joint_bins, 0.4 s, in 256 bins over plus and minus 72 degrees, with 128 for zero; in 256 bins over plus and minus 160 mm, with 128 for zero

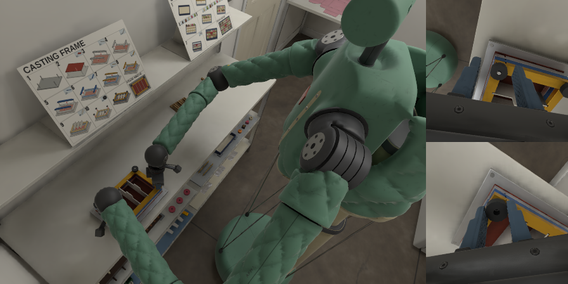R joints 52 14 -87 96 52 -87 -125, 604 157 907, 0 0 -100, -45 89 0, 28. L joints 21 51 -37 105 52 -90 -69, 664 393 932, -1 0 -100, 97 -22 -1, 45. Torso joints 942. Base. Camera 307 741 2027, 10 -62 -78, -95 -29 12

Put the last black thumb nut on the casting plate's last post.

128 128 128 127 128 129 128 56 128 128 128 128 128 128 128 104 128 128 128 128
